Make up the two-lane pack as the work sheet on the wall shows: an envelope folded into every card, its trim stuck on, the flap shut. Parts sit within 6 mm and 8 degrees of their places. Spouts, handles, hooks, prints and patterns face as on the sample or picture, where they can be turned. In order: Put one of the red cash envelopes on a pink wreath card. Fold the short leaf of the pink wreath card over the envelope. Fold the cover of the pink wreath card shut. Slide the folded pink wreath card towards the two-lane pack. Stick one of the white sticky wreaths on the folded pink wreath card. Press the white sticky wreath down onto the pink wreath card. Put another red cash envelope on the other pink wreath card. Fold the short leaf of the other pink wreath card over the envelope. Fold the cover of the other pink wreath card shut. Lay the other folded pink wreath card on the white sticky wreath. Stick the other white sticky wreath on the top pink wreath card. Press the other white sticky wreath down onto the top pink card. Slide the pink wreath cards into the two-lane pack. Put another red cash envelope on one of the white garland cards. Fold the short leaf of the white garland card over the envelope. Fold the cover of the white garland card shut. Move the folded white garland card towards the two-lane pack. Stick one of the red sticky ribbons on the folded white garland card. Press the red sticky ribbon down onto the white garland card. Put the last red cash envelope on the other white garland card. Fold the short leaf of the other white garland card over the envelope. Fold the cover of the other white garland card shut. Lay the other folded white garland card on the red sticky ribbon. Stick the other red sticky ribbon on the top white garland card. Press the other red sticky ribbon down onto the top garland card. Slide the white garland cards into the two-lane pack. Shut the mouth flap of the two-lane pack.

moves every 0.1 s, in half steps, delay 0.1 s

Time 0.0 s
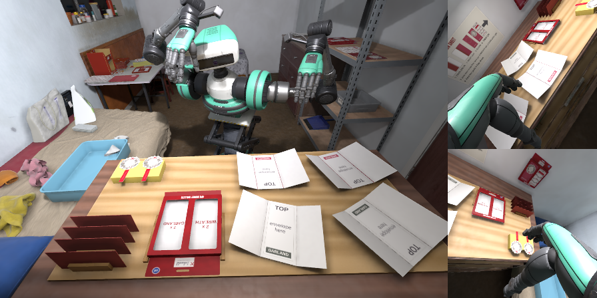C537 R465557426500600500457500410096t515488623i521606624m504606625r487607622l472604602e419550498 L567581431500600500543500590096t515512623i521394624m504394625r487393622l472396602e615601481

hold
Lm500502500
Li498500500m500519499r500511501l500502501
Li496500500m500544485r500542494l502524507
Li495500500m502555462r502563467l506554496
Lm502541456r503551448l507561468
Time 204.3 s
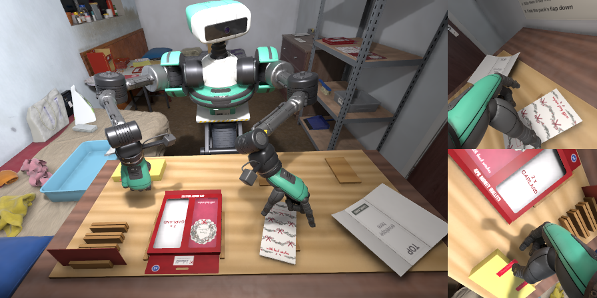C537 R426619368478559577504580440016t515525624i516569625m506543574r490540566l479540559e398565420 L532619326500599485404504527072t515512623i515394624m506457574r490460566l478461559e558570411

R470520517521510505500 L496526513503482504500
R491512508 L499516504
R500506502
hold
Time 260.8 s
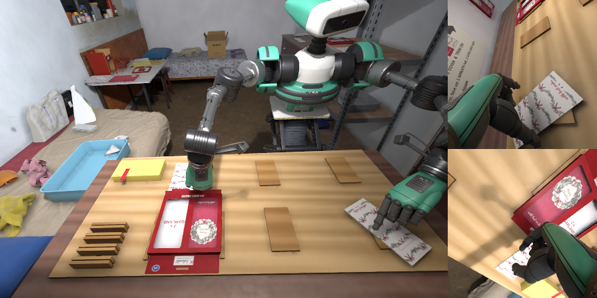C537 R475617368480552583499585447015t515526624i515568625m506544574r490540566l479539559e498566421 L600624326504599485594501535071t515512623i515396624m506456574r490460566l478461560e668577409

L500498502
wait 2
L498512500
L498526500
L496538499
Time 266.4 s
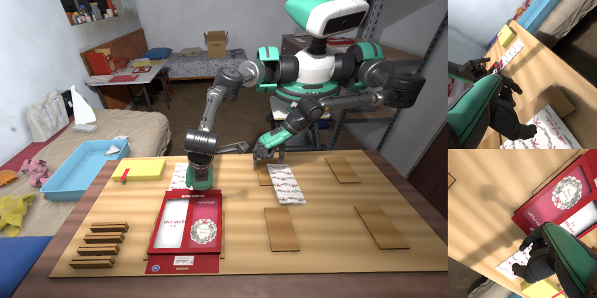C537 R476617368480552583499585447015t515526624i515568625m506544574r490540566l479539559e498566421 L531622384499599485600500492042t515492624i515413626m506456574r490460566l479461560e637572407

L502500500t500494500i500504500m500500499r500500499l500500499
L509502494500500502500t500499500i501500500m500501500r501500500l500501500
L518506487501500504500t500496500i501505500m500500499r500499499l500500499
L531508477499500506500t500502500i500501500m500500501r500500501l500500501
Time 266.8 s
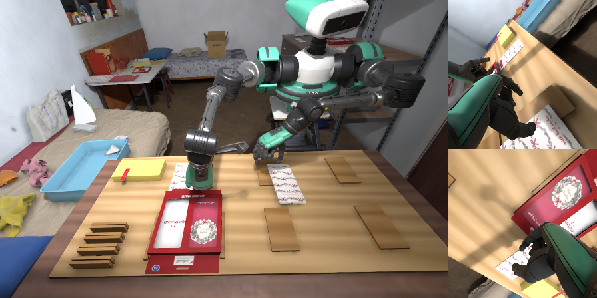C537 R475617368480552583499585447015t515526624i515568625m506544574r490540566l479539559e498566421 L532622383499599485600500492038t515489624i515415626m506457574r490460566l479461559e639573406

L540512469499502508500i499500500
L549514464499502508500i500499500
L551516463501500508500i500499500
L549514466501500508500
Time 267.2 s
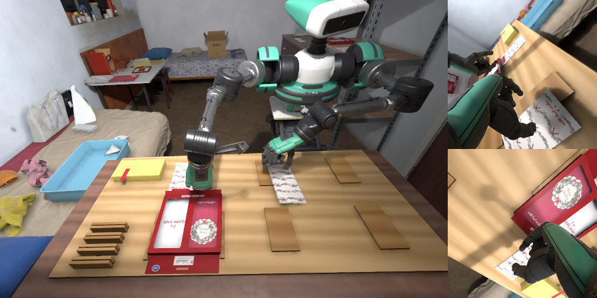C537 R475617368480552583499585447015t515526624i515568625m506544574r490540566l479539559e498566421 L540624377493599485599506491039t515490624i515416626m506456575r490460566l478461560e648578406

L542512469499502508500
L531510477499502506500e529510501
L518506487e516502501
hold
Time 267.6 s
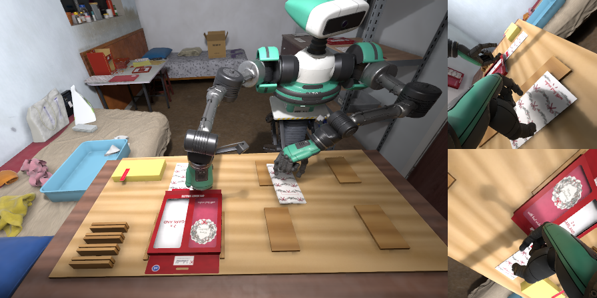C537 R476617368480552583499585447015t515526624i515568625m506544574r490540566l479539559e498566421 L546627372488598485599511490039t515490624i515416626m506456575r490460566l478461560e654581406

L502500500
hold
hold
L502506500
L502512500
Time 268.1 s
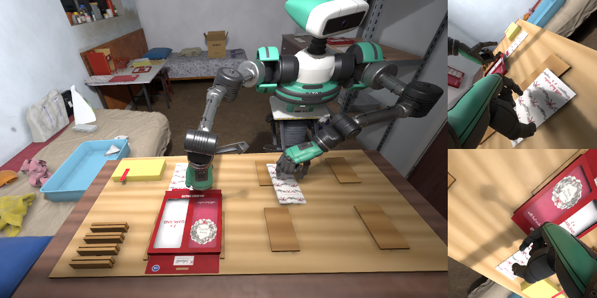C537 R475617368480552583499585447015t515526624i515568625m506544574r490540566l479539559e498566421 L547627371488598485599511490039t515490624i515416626m506456575r490460566l478461560e655581406

L504518499
L504518499
L504518499
L500516500
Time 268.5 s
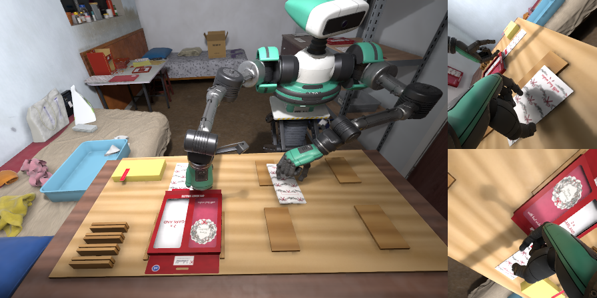C537 R475617368480552583499585447015t515526624i515568625m506544574r490540566l479539559e498566421 L548630371488598485599511490039t515490624i515416626m506456575r490460566l478461560e655583407

L500510500
L500506500
hold
L500502500
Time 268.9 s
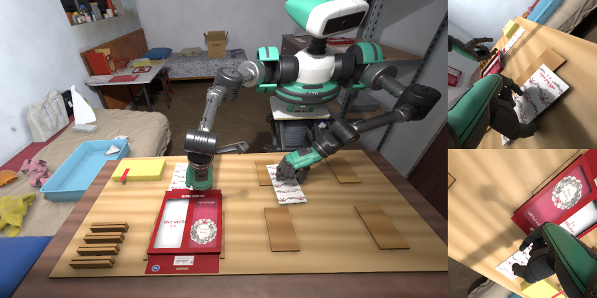C537 R476617368480552583499585447015t515526624i515568625m506544574r490540566l479539559e498566421 L548632371488598485599511490039t515490624i515415626m506456575r490460566l478461560e655584407

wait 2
L498502500500500500500
L498502498500500502500
L492500499
L486500502500500502500
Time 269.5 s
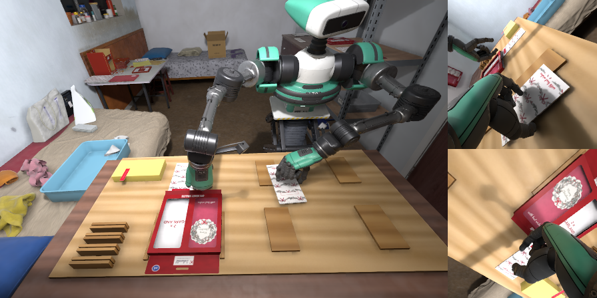C537 R476617368480552583499585447015t515526624i515568625m506544574r490540566l479539559e498566421 L547632371486598486599512490039t515490624i515416626m506456575r490460566l478461560e655584407

L478500503
L472500504
L468500505
L468500505
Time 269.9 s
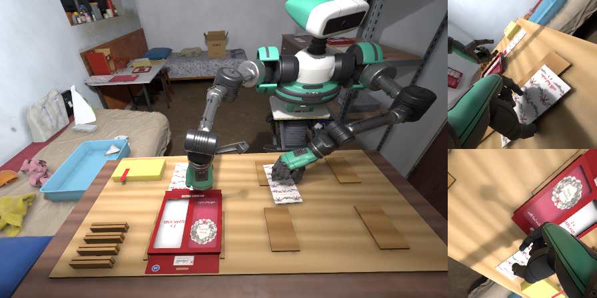C537 R476617368480552583499585447015t515526624i515568625m506544574r490540566l479539559e498566421 L542632372486598486599512490041t515492624i515416626m506456575r490460566l478461560e650585407

L470500505
L472500504
L478500503t500498501
L486500500
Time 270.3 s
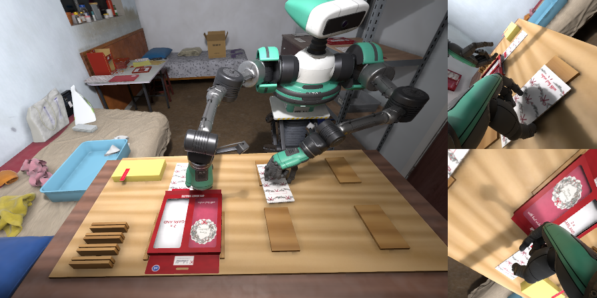C537 R476617368480552583499585447015t515526624i515568625m506544574r490540566l479539559e498566421 L537632372486598486599512490041t515492624i515415626m506456575r490460566l478461560e645585407

L492500501
Lt501496500
Lt501496500
L500500500t501495500
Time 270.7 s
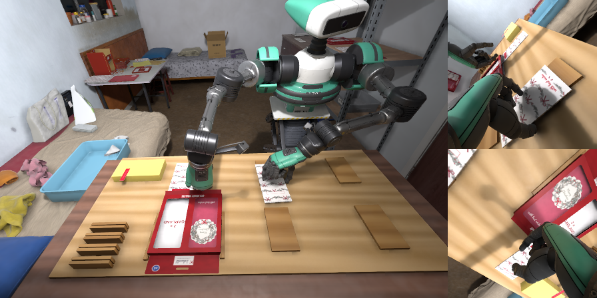C537 R476617368480552583499585447015t515526624i515568625m506544574r490540566l479539559e498566421 L536632372486598486599512490041t515492625i515415626m506456575r490460566l478461560e644585407

hold
Lt501505500i500493500
L500496500t501514500i500487500
L500494500t501523498i500484499
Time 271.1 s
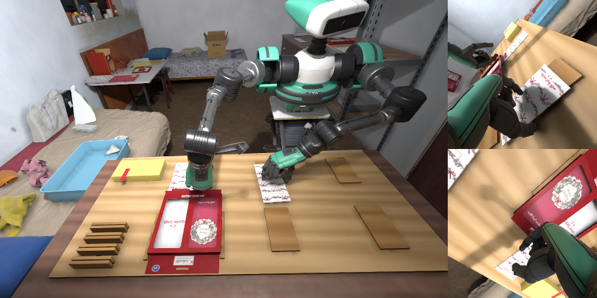C537 R475617368480552583499585447015t515526624i515568625m506544574r490540566l479539559e498566421 L536632372486598486599512490047t515494625i515409626m506456575r490460566l478461560e644585407

L500492500t501524495i500486498
L500492500t500511497e504490499
L500492500t499502500
L500494500498498500500
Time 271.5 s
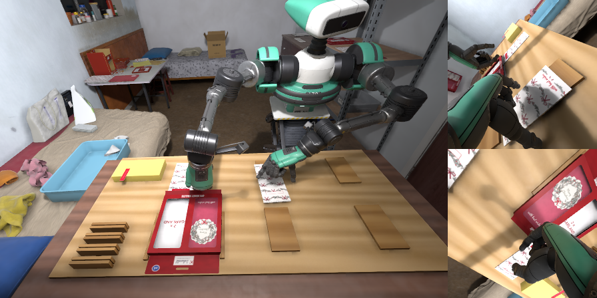C537 R475617368480552583499585447015t515526624i515568625m506544574r490540566l479539559e498566421 L536631372486598485599513490074t516515622i515395624m506456575r490460566l478461560e644583406

L498496498499496496500
L494498499499492492500t500498501
L488498502500488488500
L484500503500486486500
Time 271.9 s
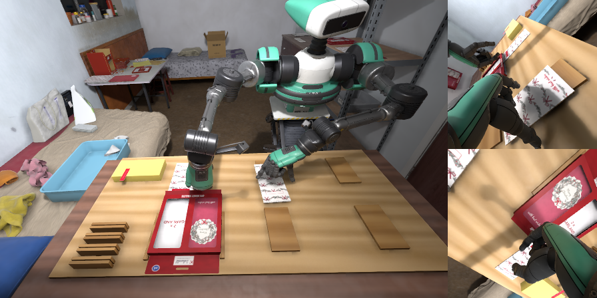C537 R476617368480552583499585447015t515526624i515568625m506544574r490540566l479539559e498566421 L535630372491598484600508495071t515512623i515395624m506456575r490460566l478461560e642580406

L486502500500486486500
L490506500500490490500
L494512501501494494500
L498512500
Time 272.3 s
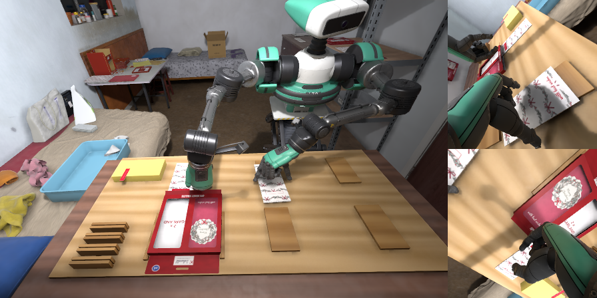C537 R475617368480552583499585447015t515526624i515568625m506544574r490540566l479539559e498566421 L533632372500599484600501503071t515512623i515395624m506456575r490460566l478461560e637578407

L500510502
L500506502
hold
hold
